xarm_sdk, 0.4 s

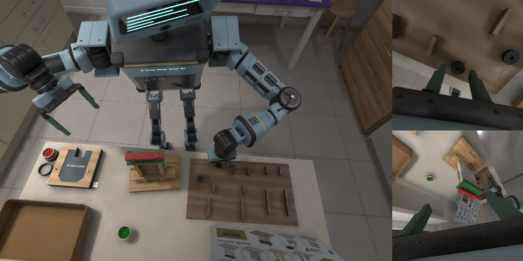R 397 -255 387, 34 44 -83, -80 60 -1, 110. L 443 216 41, -1 0 -100, 10 -99 0, 46. Base. Camera 814 67 973, -51 5 -86, 8 100 1
right.set_servo_cartesian([397.0, -255.0, 386.7, -179.3, 33.8, -126.3])
right.set_gripper_position(850)
left.set_servo_cartesian([443.4, 215.8, 41.0, -180.0, 0.5, 5.9])
left.set_gripper_position(353)
base.move(0.0, 0.0, 0.0)

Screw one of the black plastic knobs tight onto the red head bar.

right.set_servo_cartesian([396.7, -255.4, 386.7, -179.4, 33.8, -126.4])
left.set_servo_cartesian([443.0, 215.4, 19.2, -180.0, 0.4, 5.8])
base.move(0.0, 0.1, 0.0)
